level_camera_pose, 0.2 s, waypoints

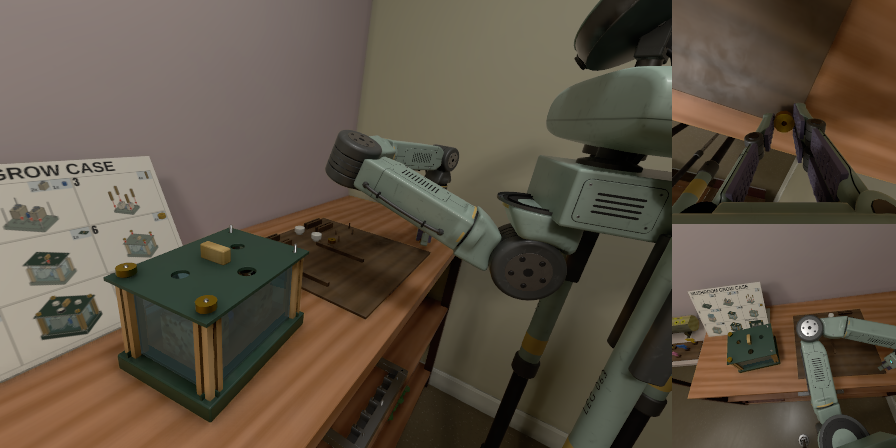R 310 339 891, 0 100 1, 23 -1 97, 22. Base. Camera 395, 4 34 94, 99 -11 0
R578585473500600501523499597022 B500500500

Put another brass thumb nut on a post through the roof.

R561573462500600500505500600012
